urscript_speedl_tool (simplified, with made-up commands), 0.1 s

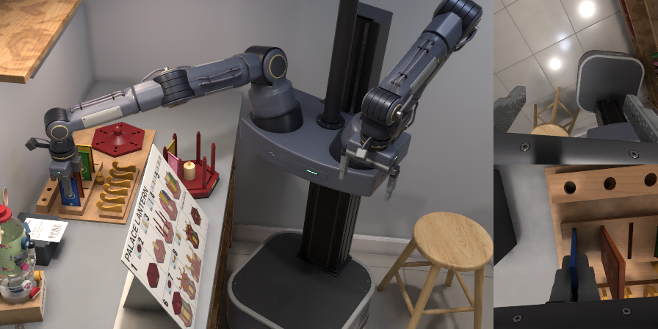R -443 1203 1384, 0 100 0, 8 0 100, 4. L 334 983 1189, 0 100 0, -82 0 58, 110. Base. Camera 1292, 3 62 79, 100 -5 0

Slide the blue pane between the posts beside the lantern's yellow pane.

right: speedl(in_tool([0.000, 0.001, -0.029, 0.00, 0.00, 0.00]), a=5)
right: rq_move(255)
left: speedl(in_tool([0.000, 0.000, 0.000, 0.00, 0.00, 0.00]), a=5)
left: rq_move(0)
set_base([0.000, 0.000, 0.00])
